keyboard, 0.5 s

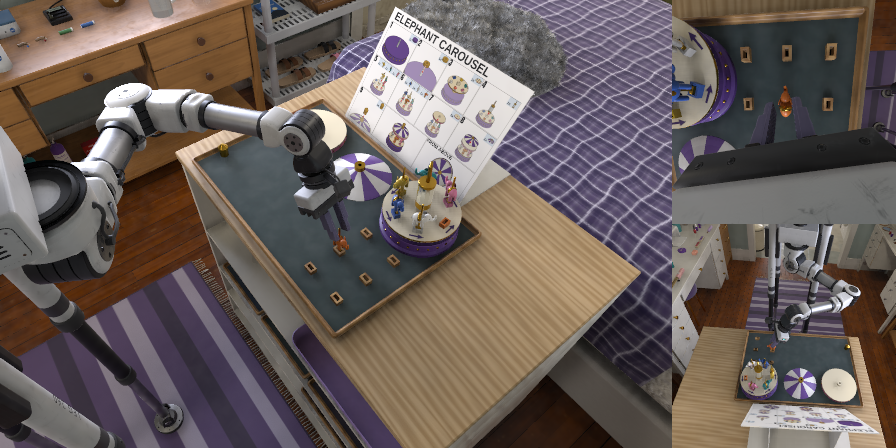R 6 773 593, 29 92 -26, -66 -1 -75, 24. Base. Camera 858, 0 79 62, 100 0 0

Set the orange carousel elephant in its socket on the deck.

> x24
